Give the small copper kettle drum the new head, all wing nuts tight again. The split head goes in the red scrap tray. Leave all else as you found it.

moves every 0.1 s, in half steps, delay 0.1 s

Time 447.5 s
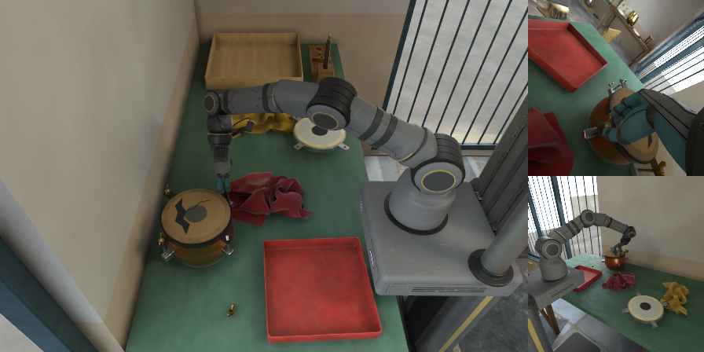C546 R476695430500600500497500400016t513525604i518553605m503554605e536621418

R500476502500596500500
R510482500500630500500e562396453
R523490499500642500500t501500500e575398442
R529496499500644500500e582408439
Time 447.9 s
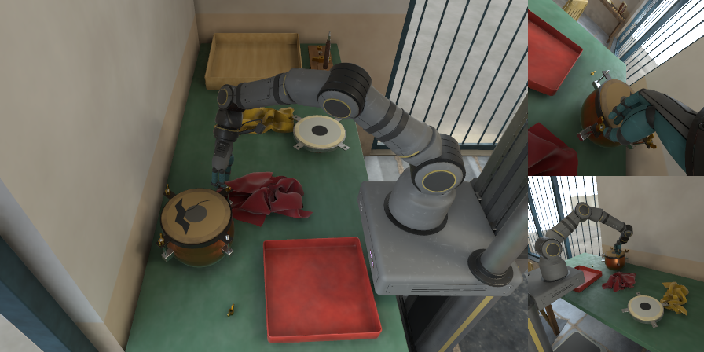C546 R476690430500600500443500418015t511526604i517553605m503554605e546604411

R531500497500642500500e583424444
R527500498500642500500t501499500e575442446
R523502499500640498500e556462439
R515504499500624498500e526490418
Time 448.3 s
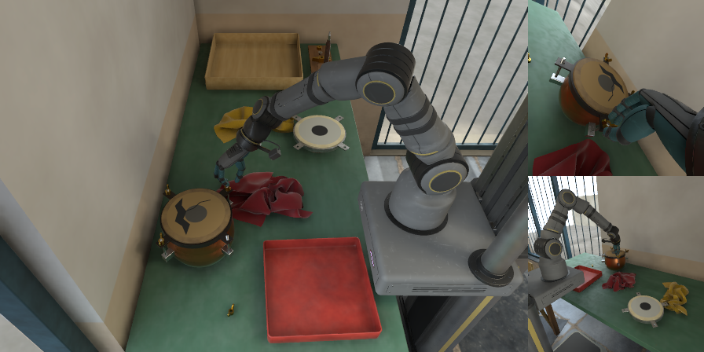C546 R481690429500600499400500492015t512525604i517553605m503554605e559593401

R506504499502606499500
R500504500502594499500
R494498501504594499500
R490492500504598501500
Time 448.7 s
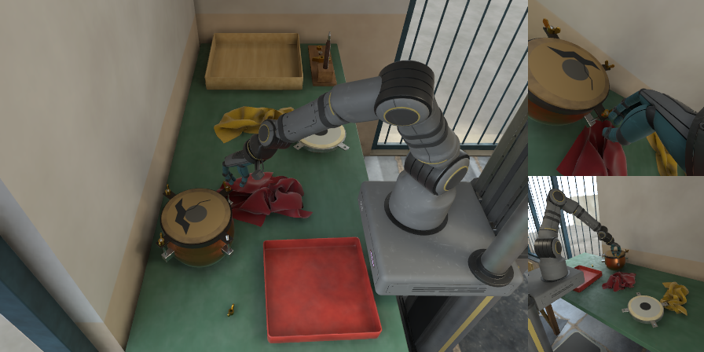C546 R484692429501600497417502556016t513525604i517553605m503554605e557602376

R486490499506606499500
R482494500504620499500
R477498503502632499500
R474502506502642499500
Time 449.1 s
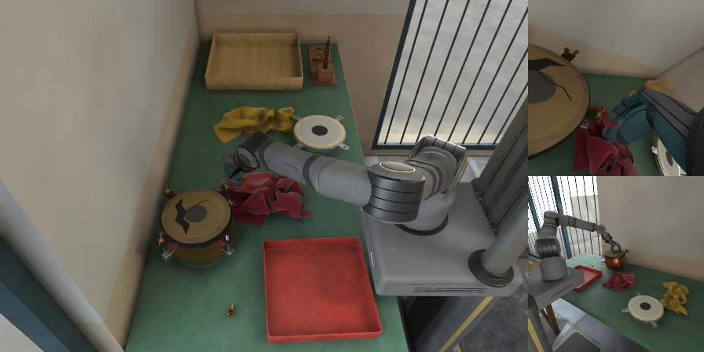C546 R481690429500600499469501595016t513525604i517553605m503554605e550632357

R478506507502634499500e416584577
R486522505502592499500
R495534503500534500500
R498530501498458500500
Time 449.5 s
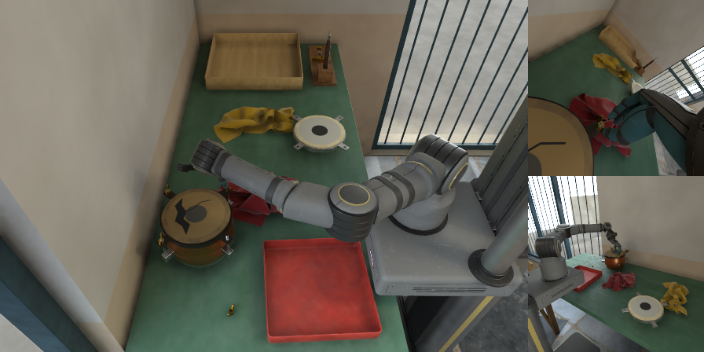C546 R477692430500600501539499592016t513525604i517553605m503554605e539644367

R499514504498400500500
R499502504498366500500e561430441
R501498504500360502500
R499498504501370502500i501500500
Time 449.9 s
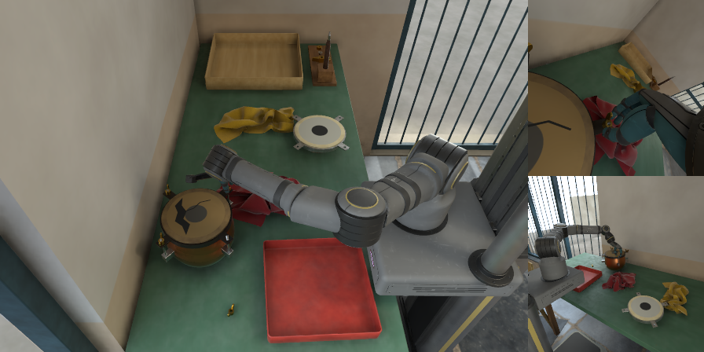C546 R477695430501600499494501600016t513525604i517554605m503554605e545638360

R501502504501382502500
R501504504502392500500
R500502502500398500500e524346686
R498494501500402500500
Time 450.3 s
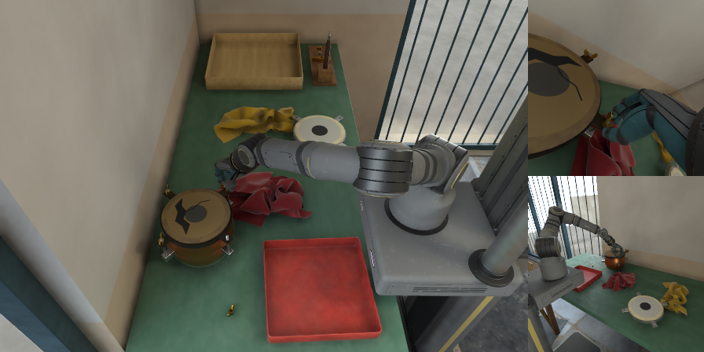C546 R477696431501600499422501563017t513525604i518555606m503554605e551605379

R496490501500394502500t499501500i500498500e521438663
R494488501501378502500
R492492498499364504500i500497499
R495496497500356502500i500497499
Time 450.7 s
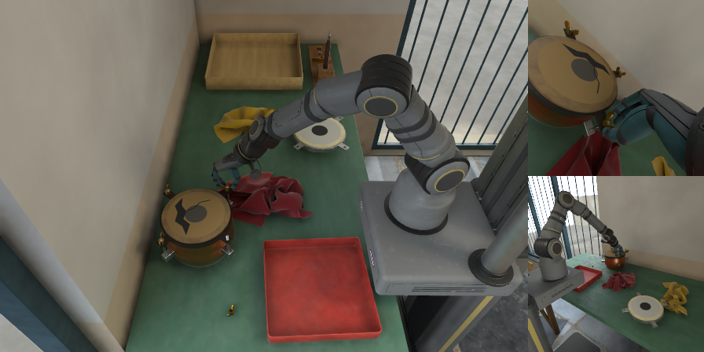C546 R477695431501600501400501501017t513524605i518555606m503554605e552598403

R497500497498354501500
R499502498498354500500t499502500
R500504498499354498500t499503500e434590552
R502504499499354498500t498504499i500501500
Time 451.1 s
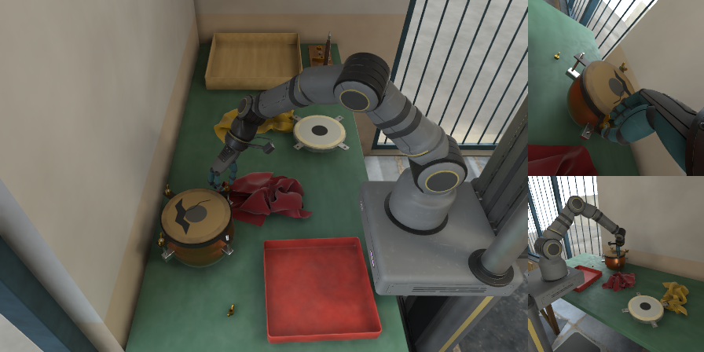C546 R475694430499600501435500424018t514523605i518552605m503554605e543608414

R504500499499376496500
R504490499499424496500t497504499
R504480499501490496500
R502476499500560498500t496503499
